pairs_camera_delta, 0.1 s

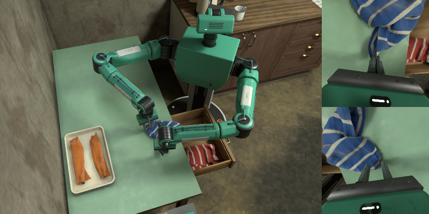R -71 108 1526, 3 57 82, -92 34 -21, 34. L 16 236 1439, -3 48 87, 100 -5 6, 2. Base. Camera 2139, 2 -60 -80

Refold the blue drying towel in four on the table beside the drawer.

R: position x=-1 y=+8 z=+2 rotation rx=-0.3 ry=+0.7 rz=+0.3 | L: position x=+4 y=+0 z=-3 rotation rx=+1.2 ry=-1.5 rz=-1.1 grip=+2
